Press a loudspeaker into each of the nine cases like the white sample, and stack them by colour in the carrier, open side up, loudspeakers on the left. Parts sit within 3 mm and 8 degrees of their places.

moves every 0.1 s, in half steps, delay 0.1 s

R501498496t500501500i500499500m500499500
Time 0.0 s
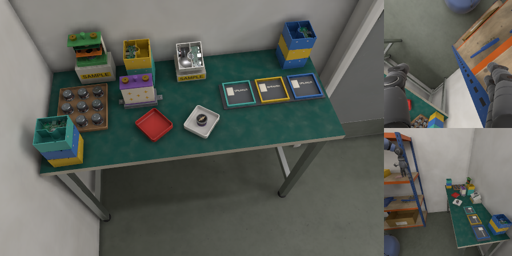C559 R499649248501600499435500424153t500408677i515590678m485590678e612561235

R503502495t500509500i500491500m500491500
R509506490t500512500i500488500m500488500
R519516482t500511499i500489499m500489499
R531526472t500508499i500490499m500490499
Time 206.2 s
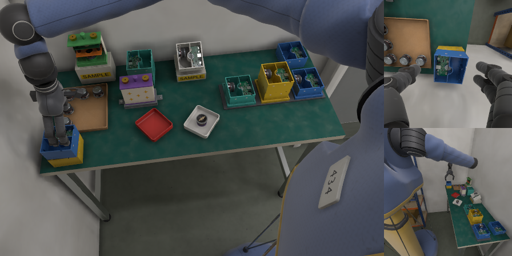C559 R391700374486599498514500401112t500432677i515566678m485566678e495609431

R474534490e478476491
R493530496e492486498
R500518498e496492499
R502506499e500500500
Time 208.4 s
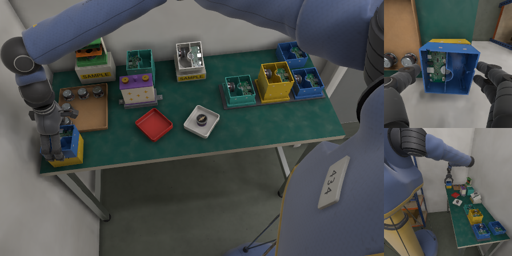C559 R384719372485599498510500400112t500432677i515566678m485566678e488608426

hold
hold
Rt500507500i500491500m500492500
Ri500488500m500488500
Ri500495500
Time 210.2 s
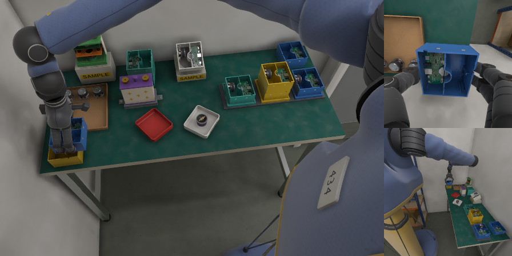C559 R396711374484599498515500401092t500439677i515554678m485554678e498605435

R625476517499484498500e594482555
R628482516499484498500e599482552
R630486516500482498500t500513500
R632490517501482496500
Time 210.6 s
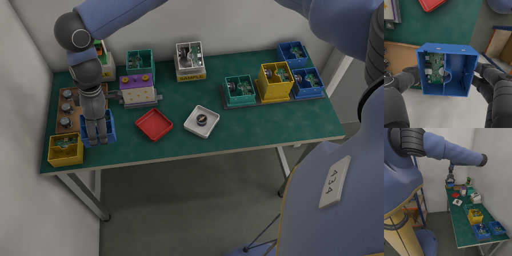C559 R422706378484599496526500403093t500439677i515554678m485554678e518600447

R632494517499482496500
R630496516499484498500i500490499m500489499
R630500516499484498500t500514499i500489499
R630504516499482498500e619472528
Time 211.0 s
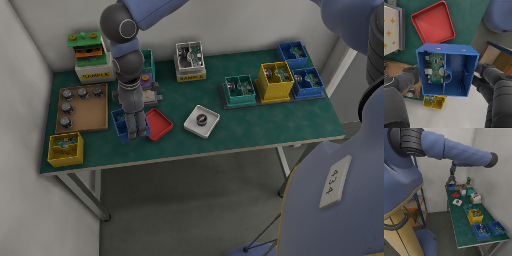C559 R449705382486599495538500407093t500440677i515554678m485554678e540597456

R627508518500482498500t500513500i500490500e620468524
R627512518500484500500t500512500i500491500m500490500e624470515
R628516516498484500500t500511500m500491500e627468509
R628518516498484500500i500492500
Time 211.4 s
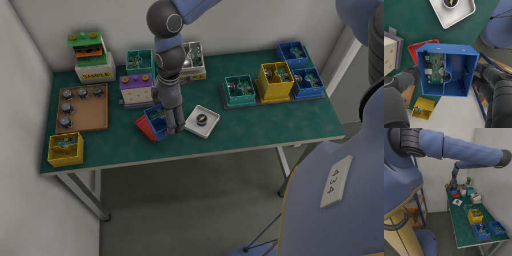C559 R476707387487599493549501413092t500439676i515554678m485554678e565591461

R627522518500484500500
R625526517500484500500
R624528515499484498500
R624532515498484500500t500512500i500491499
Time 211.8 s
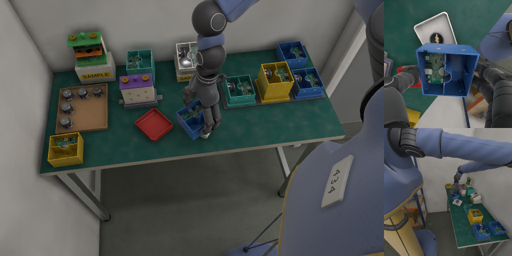C559 R502713391487599491559500419093t500439676i515554678m485554678e590583461

R623534517500484500500
R623538517500484500500
R616540515500486500500
R605544515500488500500
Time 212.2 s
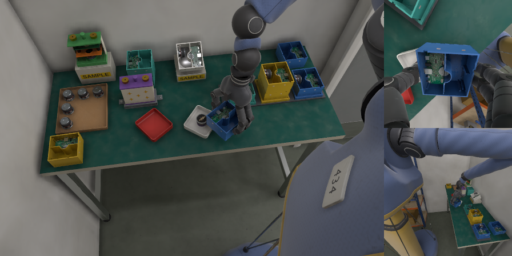C559 R528721395489599490568500427093t500439676i515554678m485554678e610573458

R586542512500490500500
R562538506498492501500
R536530502498494500500
R514520501500498500500
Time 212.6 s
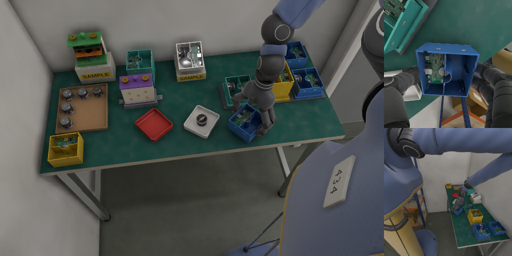C559 R546730398489599488574500433093t500439676i515554678m485554678e617567456

R505510497
hold
R500498498t500511500
Ri500492500
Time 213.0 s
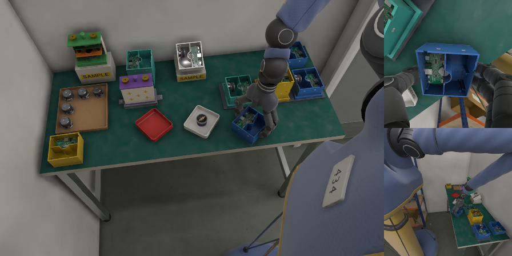C559 R548733398489599488574500433093t500439676i515554678m485554678e616567456

hold
Rt500505500i500496500m500496500
Rt500499500i500499500m500499500
R500496498t500499500i500501500m500502500
Rt500498500i500503500m500503500
R501490496t500497500i500504500m500504500e513496497
R503480497t500493500i500510500m500509500
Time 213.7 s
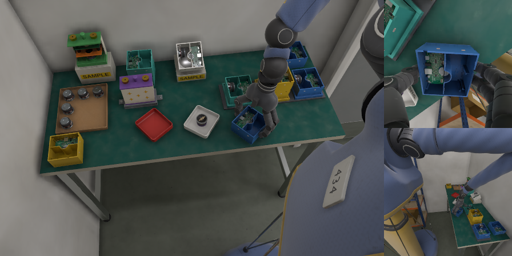C559 R548733398489599488574500433097t500437676i515556678m485556678e616567456

R503468497i500510500m500509500
R503456497t500497500i500507500
R503454497
R502462499t500501500
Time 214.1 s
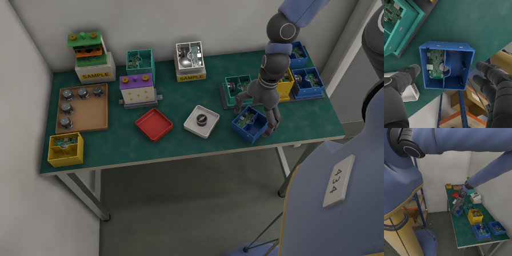C559 R549727398490599488574500433112t500431676i515566678m485565678e621564455

R501476496
hold
R500496498
hold
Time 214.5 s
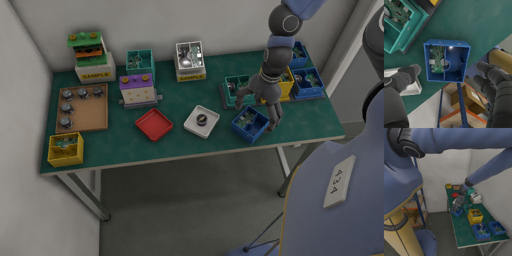C559 R549722398489599488574500433112t500432676i515566678m485566678e624561453

hold
R488490499500504500500t500509500i500492500m500492500
R470480503498508500500t500512500i500488500m500489500
R447466508499514498500t500511500i500488500m500489500
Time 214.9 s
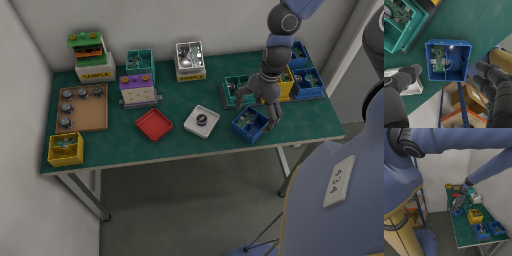C559 R547721398489599488573500432103t500437677i515562678m485562678e623561453

R423454513499522496500t500506500i500488500m500488500
R401446518499528496500t500504500i500488500m500488500
R386442520499530494500t500504500i500488500m500488500
R381442523501532494500t500506500i500488500m500488500
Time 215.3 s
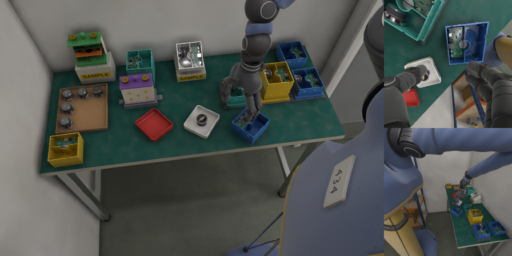C559 R530712402490599488561497421079t500446677i515547678m485547678e619564455

R378444523501532494500t500511500i500488500m500488500
R376450522501532494500t500512500i500488500m500488500
R376456522499534494500t500512500i500495500m500494500
R375462524501534496500t500512500i500496500m500496500
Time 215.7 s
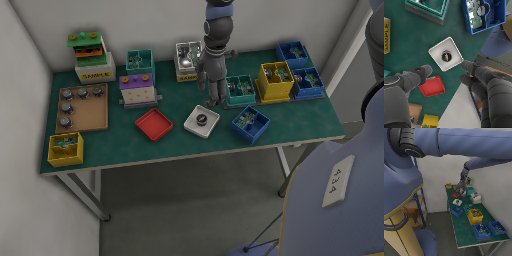C559 R504701407492599491540495409053t500458677i515533678m485533678e603574460

R373466525501534496500t500502500i500497500m500497500e394532512
R371472525501536494500t500504499i500493499m500494499e383534507
R358474528501540494500t500502500i500499500m500499500e372530505
R354482525501538494500t500507499i500497499m500497499
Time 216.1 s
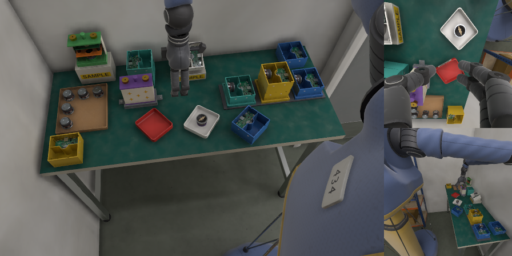C559 R477694413493599492515493401042t500465676i515528678m485529678e582582462

R369496525503536497500t500502500i500502500m500502500
R371500525503536497500t500501500
R371506525503536497500
R371514525505536497500
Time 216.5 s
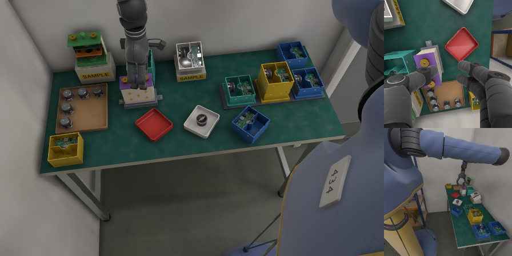C559 R449694418496600493489493401039t500468676i515529678m485530678e555589460

R371522525504536499500e384526469
R373528525504534499500e384522462
R375534524504534499500e378500459
R378542523504534499500e371476453
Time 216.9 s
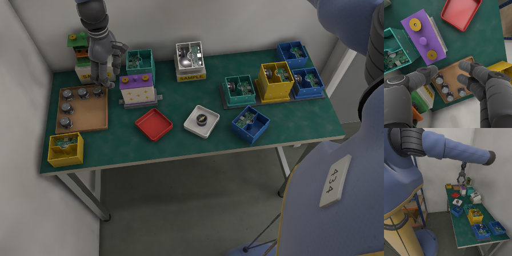C559 R421699423498600495463495407040t500468676i515530678m485530678e530594453

R379544527504534499500e371474445
R381548527506534499500e374500433
R385554526506532501500e378530424
R392556524506530501500e384538415
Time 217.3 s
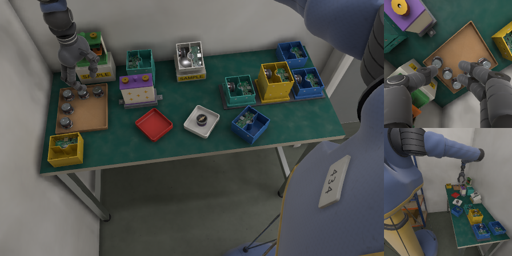C559 R395710428500600497441498419040t500468676i515530678m485530678e503590441

R402556522504526501500
R416554517504524501500
R431552515506520501500
R455542510506512501500
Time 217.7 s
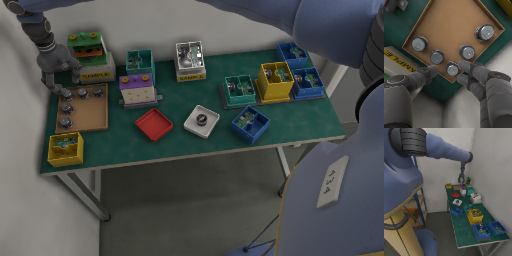C559 R375721433501600498427499432040t500468676i515530678m485530678e480597422

R478526507504506501500
R495512505
hold
R505500497501500502500
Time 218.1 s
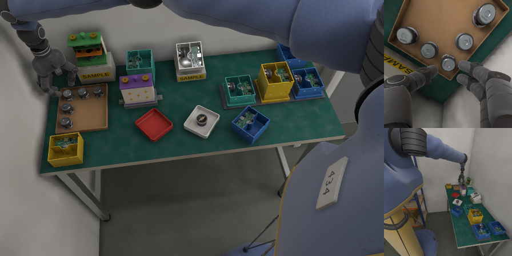C559 R370726434501600499424500435040t500468676i515530678m485530678e470602411

hold
hold
hold
hold
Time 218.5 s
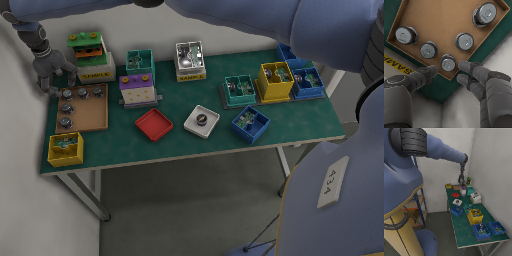C559 R370727434500600500424500435040t500468676i515530678m485530678e471602412

R505496497
hold
hold
hold
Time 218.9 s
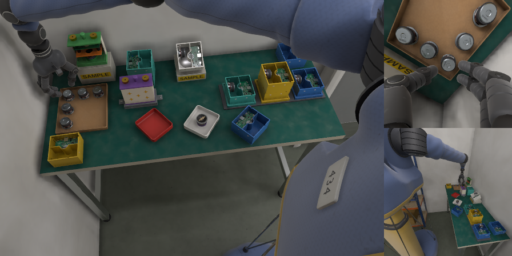C559 R370727434500600500424500435040t500468676i515530678m485530678e471602412

R505506495
R507516496
R507528496
R505532497
R503526495
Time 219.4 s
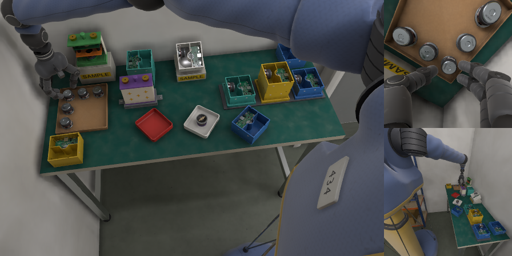C559 R371731434500600500424500435040t500468676i515530678m485530678e471605410

R503516497
R505506497
hold
hold
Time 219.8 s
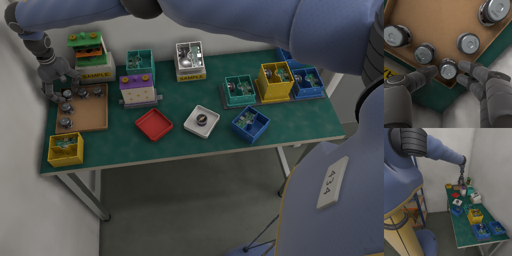C559 R370735434500600500424500435039t500468676i515530678m485530677e469607408

hold
Rt500507500i500493500m500493500
Rt500501500i500499500m500500501
Rt500504499i500497499m500497499
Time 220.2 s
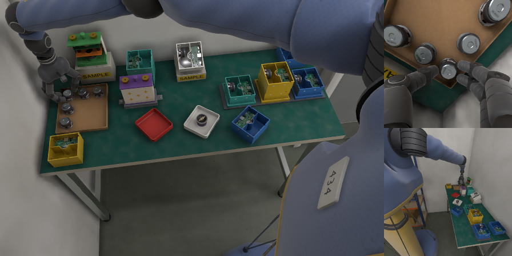C559 R370735434499600500424499435034t500471676i515527678m485529678e470607408

Rt500507498i500495499m500493499
Rt500510497i500493498m500492498
Rt500506499i500494499m500495499
R503490495t500504499i500496499
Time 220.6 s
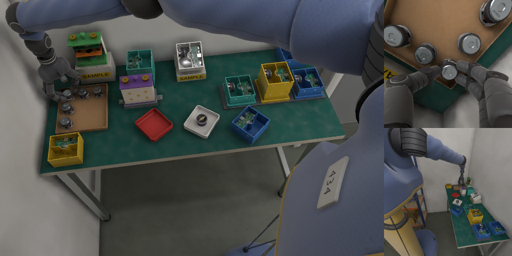C559 R371735434500600500424500435029t500474675i515525677m485526677e470608408

R503482495
R508468494
R515454487
R528448476500502500500
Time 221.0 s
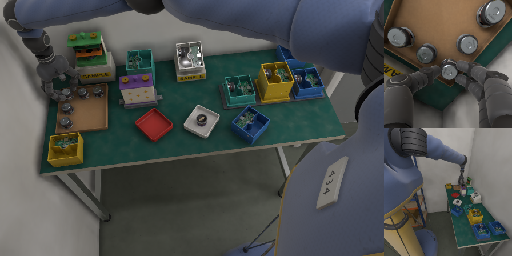C559 R371731433500600500424500435030t500474676i515525677m485526677e471606410

R545450457500506500500t500506498i500494499m500495499
R561458440500508500500t500507498m500494499e558482561
R578472424498508500500t500508498i500493499
R587486412498510500500
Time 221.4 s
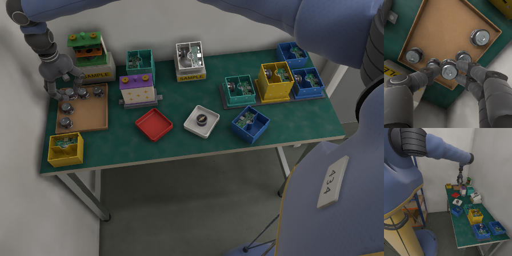C559 R381722424499600501421500438029t500474676i515525678m485526677e483601425

R593498409499510498500i500493498m500493498
R591504409499510498500t500508498
R591512409496512499500
R591518410496512499500e540504524
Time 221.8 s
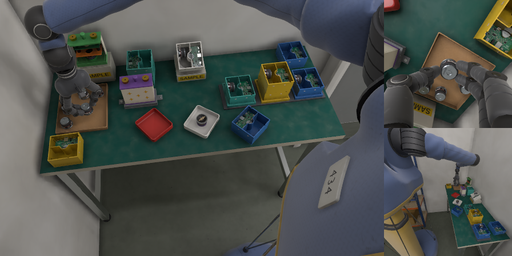C559 R400722406499600502417500444029t500474676i515525678m485525677e498602435

R592526413499510498500e527496517
R586530415499510498500e520510509
R578540424499508498500e521526505
R561540440496506499500e518528502
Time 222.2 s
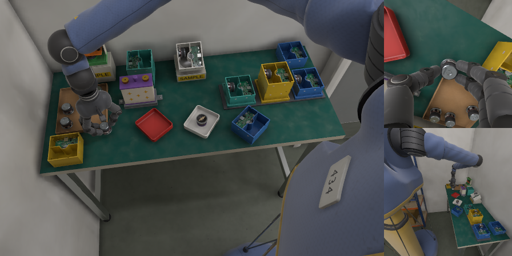C559 R419728389500600501413500451029t500474676i515525678m485525677e505603440

R541536458498506500500t500507498i500494498m500495499
R526528475t500506498
R511518486i500495498m500496499
R505510495i500495499
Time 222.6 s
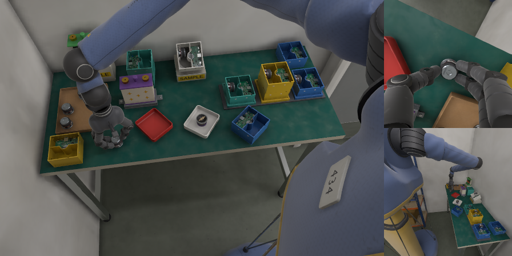C559 R426735382500600501411500454029t500474676i515525678m485525678e508608440

R503504497498500500500
Ri500495499m500495499
Rt500507498i500494498m500494498
Rt500508497i500493498m500493498
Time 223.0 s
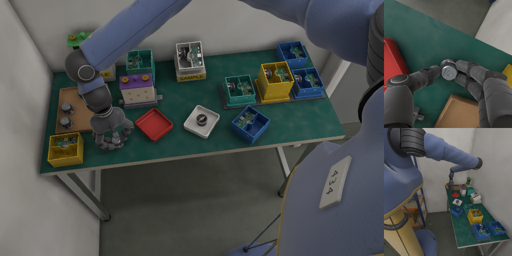C559 R426736382500600500411500454028t500474676i515524677m485525677e508609440

Rt500504499i500497499m500497499
R500498498t500500501i500501500m500500501
Rt500498500i500502500m500502500
Rt500497500i500503500m500503500
R503492497t500497499i500504500m500504499
R503482497502500500500t500494500i500507500m500506500
R501470496504496507500
